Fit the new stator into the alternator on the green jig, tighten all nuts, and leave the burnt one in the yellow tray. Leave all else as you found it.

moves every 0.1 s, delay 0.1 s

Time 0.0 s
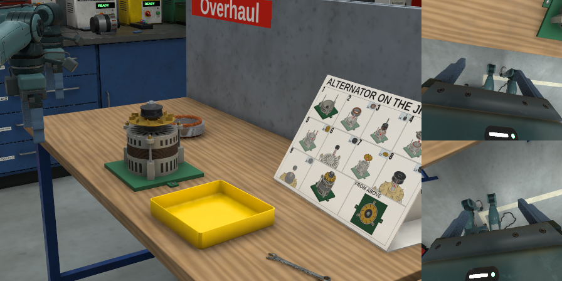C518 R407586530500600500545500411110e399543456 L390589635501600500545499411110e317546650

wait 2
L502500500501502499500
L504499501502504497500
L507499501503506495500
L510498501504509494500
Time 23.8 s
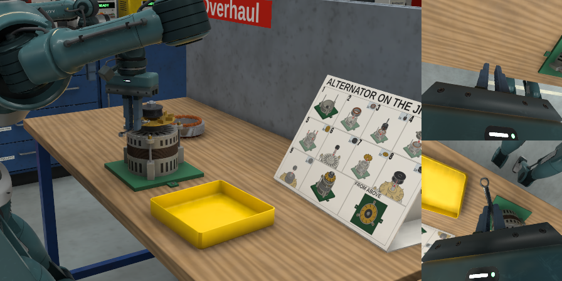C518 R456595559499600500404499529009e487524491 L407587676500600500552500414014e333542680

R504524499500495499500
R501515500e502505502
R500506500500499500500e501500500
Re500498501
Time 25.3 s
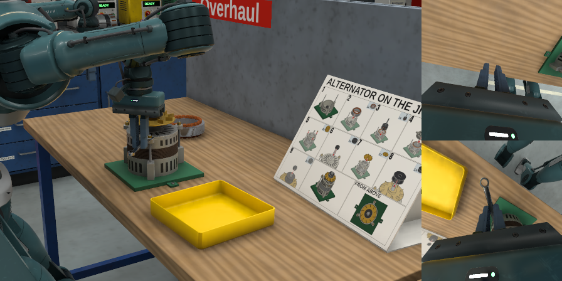C518 R458603562500600499403500524009e489527496 L407587676500600500552500414014e333542681

R500501506
R500501505
R500501505
R500500503
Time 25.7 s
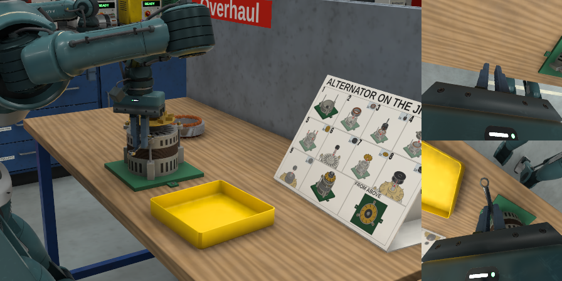C518 R458604564500600500403500524009e489527498 L407587676500600500552500414014e333542681

hold
hold
hold
R502500500500496500500
R505500500500491500500
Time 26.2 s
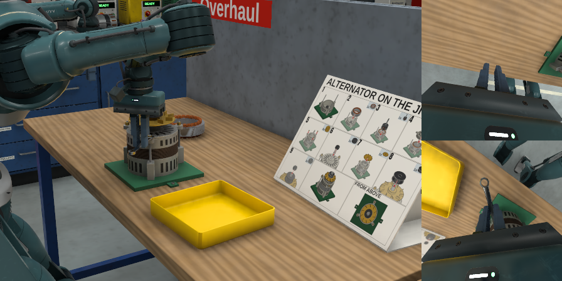C518 R458604564500600500403500523009e489527498 L407587676500600500552500414014e333542681

R508500499500487500500
R509500499500484500500
R511500500500482500500
R511500500500481500500
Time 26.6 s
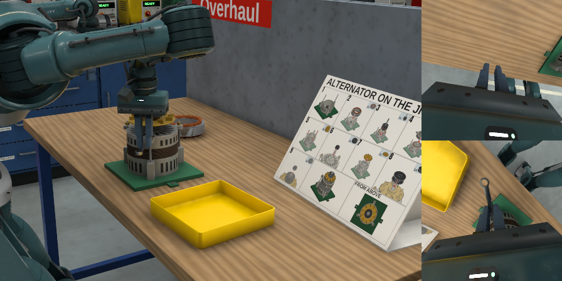C518 R461604564500600500400500504009e489528496 L407587676500600500552500414014e333542680

R511500501500481500500
R511500502500482500500
R511500502500482500500e499498501
R510500502500484500500
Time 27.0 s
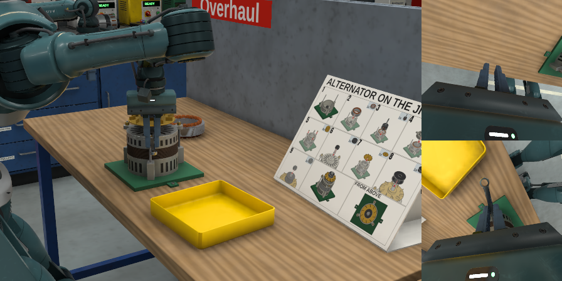C518 R466604565500600500403500478009e489529495 L407587676500600500552500414014e333542680

R505500500500493499500
R501499496500502499500
R501498493500504500500
R503498492
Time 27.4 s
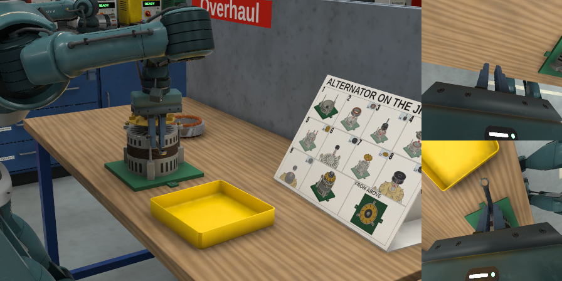C518 R468603564500600500404500470009e488528493 L407587676500600500552500414014e333542680

R505498492
R506498493
R512499498500497500500
R519500505500494500500
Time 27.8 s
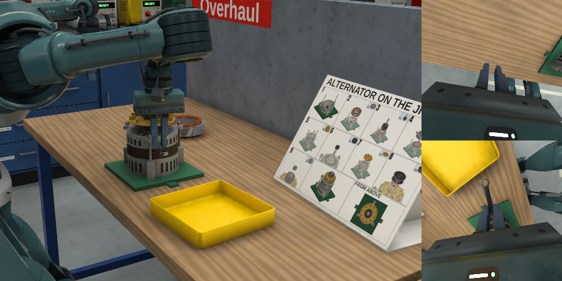C518 R470603561500600500404500470009e488529489 L407587676500600500552500414014e333542680

R528500515500491500500
R535500523500488500500
R536500530500486500500
R535500536500485499500
